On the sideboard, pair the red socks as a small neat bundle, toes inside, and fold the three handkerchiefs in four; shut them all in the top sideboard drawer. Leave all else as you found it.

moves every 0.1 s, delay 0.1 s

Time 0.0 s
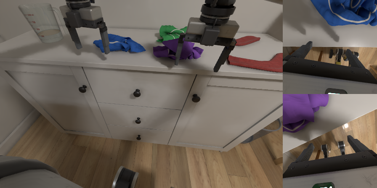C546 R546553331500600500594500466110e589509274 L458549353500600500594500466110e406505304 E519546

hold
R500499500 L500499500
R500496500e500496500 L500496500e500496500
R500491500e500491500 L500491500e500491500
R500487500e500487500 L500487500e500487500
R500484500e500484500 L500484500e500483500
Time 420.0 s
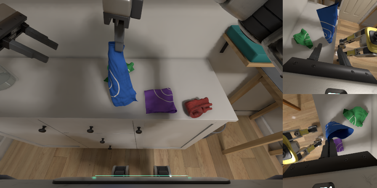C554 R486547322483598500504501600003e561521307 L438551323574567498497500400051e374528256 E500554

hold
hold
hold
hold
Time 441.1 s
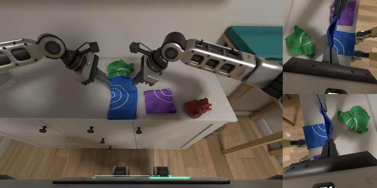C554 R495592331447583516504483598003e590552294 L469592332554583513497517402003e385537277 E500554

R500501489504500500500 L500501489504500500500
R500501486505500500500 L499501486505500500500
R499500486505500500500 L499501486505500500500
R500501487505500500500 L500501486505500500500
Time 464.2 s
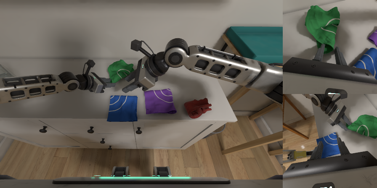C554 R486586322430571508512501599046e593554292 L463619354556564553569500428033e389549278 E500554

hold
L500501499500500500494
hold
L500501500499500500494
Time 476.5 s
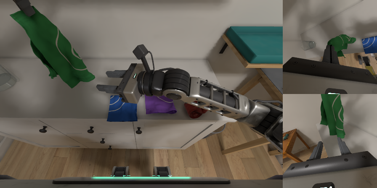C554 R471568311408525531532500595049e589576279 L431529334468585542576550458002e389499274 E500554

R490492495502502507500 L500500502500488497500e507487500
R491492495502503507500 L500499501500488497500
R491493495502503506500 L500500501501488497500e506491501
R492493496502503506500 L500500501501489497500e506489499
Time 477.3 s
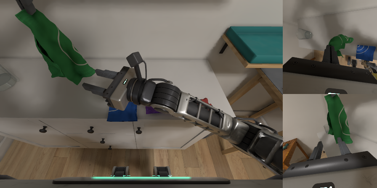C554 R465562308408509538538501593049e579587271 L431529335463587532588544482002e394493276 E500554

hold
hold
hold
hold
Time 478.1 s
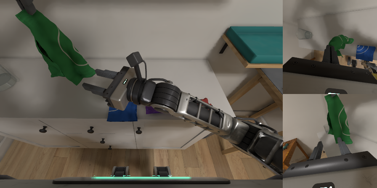C554 R465562308408509537538500593049e579587271 L431529335463587533588544482002e394493276 E500554

hold
hold
hold
hold
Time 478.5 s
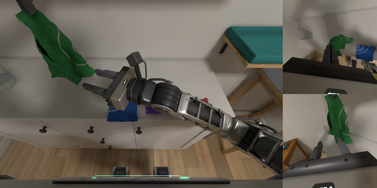C554 R465562308408509537538500593049e579587271 L431529335463587533588544482002e394493276 E500554

hold
hold
hold
hold
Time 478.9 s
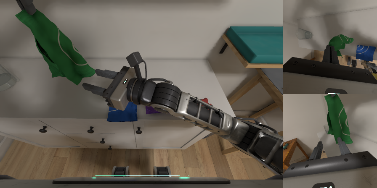C554 R465562308408509537538500593049e579587271 L431529335463587533588544482002e394493276 E500554

hold
hold
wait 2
Re505493508
Re511484517
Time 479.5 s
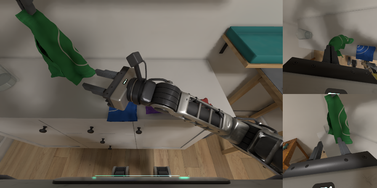C554 R465562308408509537538501593049e579587271 L431529335463587533588544482002e394493276 E500554

Re512479521
Re511477520
Re510477520
Re508476519
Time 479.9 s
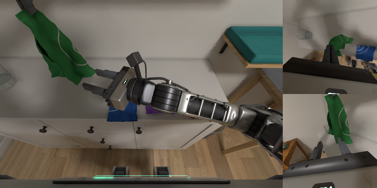C554 R465562308408509538538500593049e584579279 L431529335463587533588544482002e394493276 E500554

Re506476518
R499503502502502500500e501489509 L500498500501497499500
R498507504504506501500e494510495 L502497500503493497500
R496509505506508501500 L503494500504491496500
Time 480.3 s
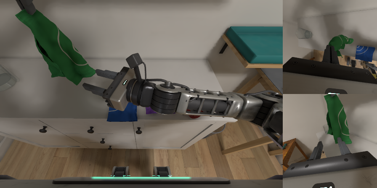C554 R465563309409508540540499592049e586571285 L431528335463587532589543486002e394493276 E500554

R496509505507509501500 L503494500504490497500
R496510506507509501500 L503494500504489497500e505492499
R497510506507509501500 L503494500504489496500e506488496
R497509506507510501500 L503494499504490496500e505489496
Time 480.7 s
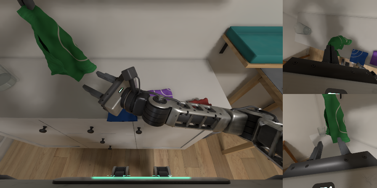C554 R463567311415502552551490585049e581581278 L433526335463587532592539502002e396491276 E500554

R496510505507510501500 L503494499504490496500e504493499
R496510506507509500500 L503494500504489496500e504495501
R496510506507509500500 L503494500504489496500
R496510506507509501500 L503494500504490497500
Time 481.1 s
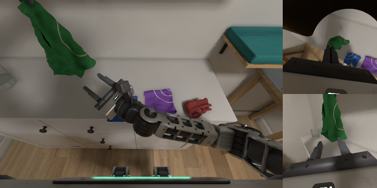C554 R461572313423495563563482576049e574590269 L434524335463588531593532519002e397488275 E500554

R496510506507509501500 L502494500504490497500
R497509506507509501500 L503494500504490496500e505494498
R497509506507509501500 L503495500504490496500e506489495
R496509506507509501500 L503494500504489496500e506490496
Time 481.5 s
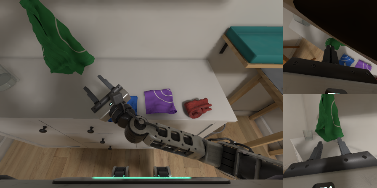C554 R460576316432488572573476564049e566596259 L435521335463588531590526534002e399485275 E500554

R496510506507509501500e479508478 L503494500504489497500e505493498
R497508504505507501500e485506484 L502496500503492498500
Re493502493
hold
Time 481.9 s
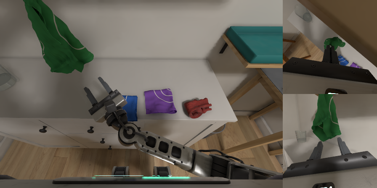C554 R458579318440480578579472554049e559600251 L436519335463588530586520547002e401482274 E500554

hold
hold
hold
hold
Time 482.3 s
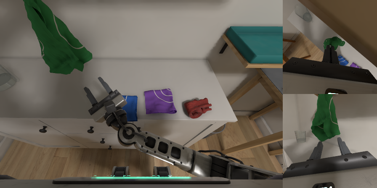C554 R458579318440480578580472554049e558600250 L436519335463588530586520547002e401482274 E500554

hold
hold
hold
hold
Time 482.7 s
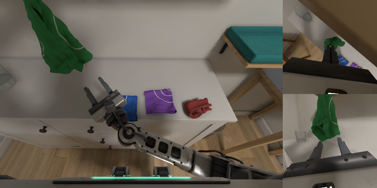C554 R458579318440480578579472554049e558600250 L436519335463588530586521547002e401482274 E500554

hold
hold
hold
hold
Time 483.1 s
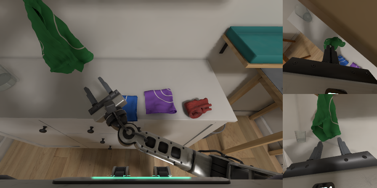C554 R458579318440480578579472554049e558600250 L436519335463588530586521547002e401482274 E500554

R499500501501501499500
R495501505505503496500
R489501508509506493497
R486500510512507491500e483496514
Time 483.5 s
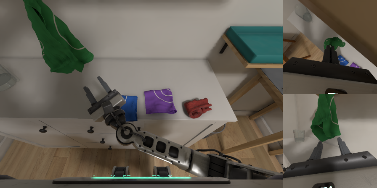C554 R457579320442479579580466550048e557600251 L436519335463588530586521547002e401482274 E500554

R486500511512507490500e484494517
R487501511512508490500
R487501511512508491500
R487501510511507491500e483492515
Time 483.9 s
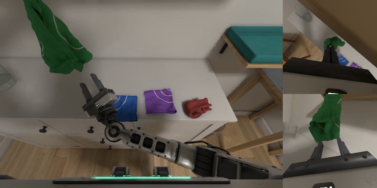C554 R451580324448472581578447533046e549598257 L436519335463588530586521547002e401482274 E500554

R487500511510507492497e484490519
R489498512507504495497e487491516
R491496512e490493510
R493496511500500499500e492494507
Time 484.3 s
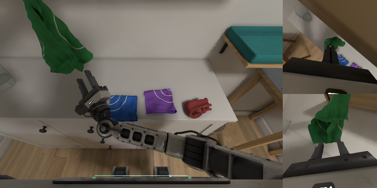C554 R446579329451467581575437519043e542594264 L436519335463588530586521547002e401482274 E500554

R493496511
R493496511
R493495512
R493495512
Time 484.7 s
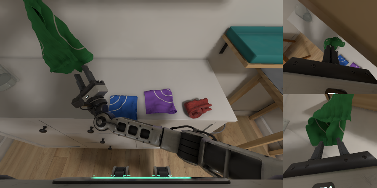C554 R443577334451467581574436519043e539591267 L436519335463588530586521547002e401482274 E500554

R493496511
R496498507
R499499502
hold
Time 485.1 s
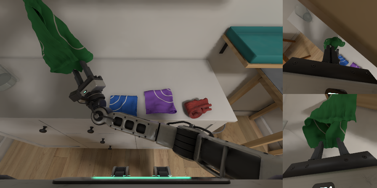C554 R441576338451467581574436520043e536589269 L436519335463588530586521547002e401482274 E500554

hold
hold
R500500500500500500490
hold
hold
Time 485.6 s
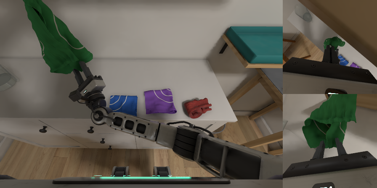C554 R441576338451468581574436520033e536589269 L436519335463588530586521547002e401482274 E500554

hold
R500500500500500500489
hold
R500500500500500500489
